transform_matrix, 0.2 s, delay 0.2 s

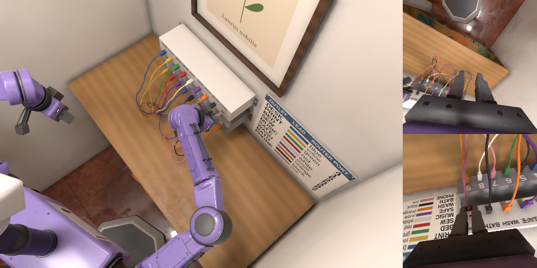R 676 -143 247, 61 -20 -77, 31 95 0, 14. L 355 199 422, 17 0 -99, 0 100 0, 27. Base. Camera 227 -364 1220, 35 21 -91, 54 -84 1
right matrix: -0.726 0.315 0.611 0.676 0.242 0.949 -0.202 -0.143 -0.644 0.001 -0.765 0.247; gripper: 0.014
left matrix: -0.985 -0.001 0.170 0.355 -0.001 1.000 0.000 0.199 -0.170 0.000 -0.985 0.422; gripper: 0.027
base: 0.000 0.000 0.000

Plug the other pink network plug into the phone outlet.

right matrix: -0.722 0.315 0.616 0.688 0.241 0.949 -0.203 -0.147 -0.648 0.002 -0.762 0.246; gripper: 0.000
left matrix: -0.985 -0.001 0.171 0.355 -0.001 1.000 0.000 0.200 -0.171 0.000 -0.985 0.422
